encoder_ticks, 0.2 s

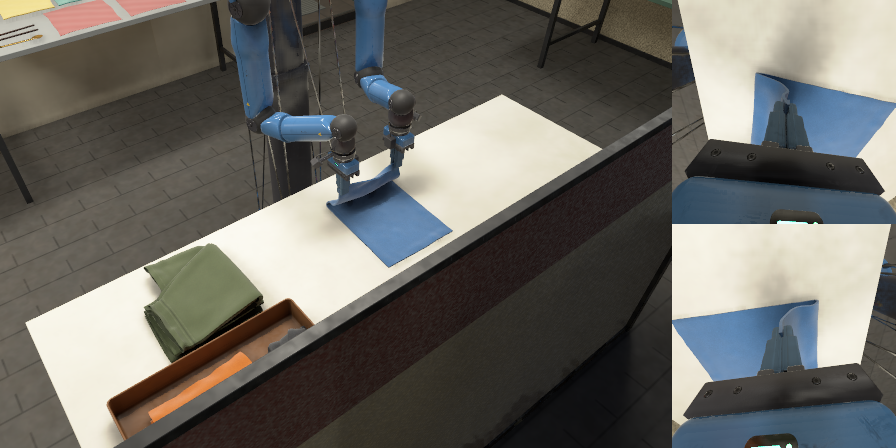R joints -18 -6 118 0 -112 -72, 372 -123 116, 0 -1 -100, -100 0 0, 3. L joints -22 -5 117 0 -111 -68, 369 98 113, 0 0 -100, 100 -1 0, 6. Torso joints 756. Base. Camera 1419 -946 1246, -57 44 -69, 61 79 0
1846,1980,3391,2045,772,1227,3,1797,1986,3377,2050,781,1270,6,756,0,0,2048

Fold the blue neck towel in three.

1869,2029,3301,2054,784,1207,2,1817,2034,3288,2060,794,1254,7,756,0,0,2048
